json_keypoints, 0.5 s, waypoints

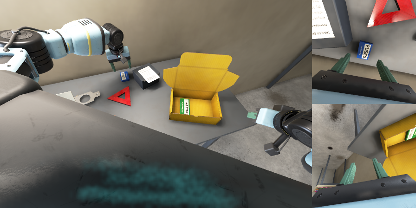R 449 -250 171, 58 1 -82, -1 100 0, 50. L 594 417 86, 12 9 -99, -62 78 -1, 78. Base. Head 21 56. Camera 112 25 585, 52 20 -83, 35 -94 0
{"right": {"points": [379.3, -250.6, 268.8, 449.0, -284.9, 170.8, 448.3, -214.7, 170.9]}, "left": {"points": [579.7, 406.5, 205.0, 563.6, 455.6, 86.0, 624.5, 378.4, 86.6]}, "base": [0.0, 0.0, 0.000], "head": [0.361, 0.979]}

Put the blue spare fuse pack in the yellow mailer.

{"right": {"points": [379.5, -250.7, 268.5, 449.1, -284.9, 170.5, 448.3, -214.8, 170.5]}, "left": {"points": [581.8, 407.1, 163.4, 566.7, 455.1, 44.5, 625.7, 380.3, 45.0]}, "base": [0.1, -0.1, 0.000]}
